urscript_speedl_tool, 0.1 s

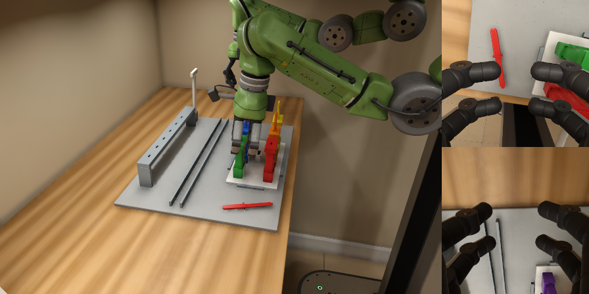R 71 411 1186, 0 100 0, 97 0 -25, 41, tips 19 -28 147, 18 29 147, -18 28 146, -18 -29 146. L 47 392 690, -12 99 5, 7 -4 100, 24, tips 19 20 131, 18 -20 130, -18 -20 130, -18 20 130. Base. Camera 549, 0 49 87, 100 0 0

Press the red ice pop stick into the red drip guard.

speedl(in_tool([0.000, 0.000, 0.000, 0.00, 0.00, 0.00]), a=5) # right
rq_move(173) # right
set_thumb([0.000, 0.000, 0.000]) # right
set_index([0.000, 0.000, 0.000]) # right
set_middle([0.000, 0.000, 0.000]) # right
set_ring([0.000, 0.000, 0.000]) # right
speedl(in_tool([0.044, -0.076, 0.175, 0.07, -0.26, -0.29]), a=5) # left
rq_move(207) # left
set_thumb([0.000, 0.000, 0.000]) # left
set_index([0.000, 0.000, 0.000]) # left
set_middle([0.000, 0.000, 0.000]) # left
set_ring([0.000, 0.000, 0.000]) # left
set_base([0.000, 0.000, 0.00])
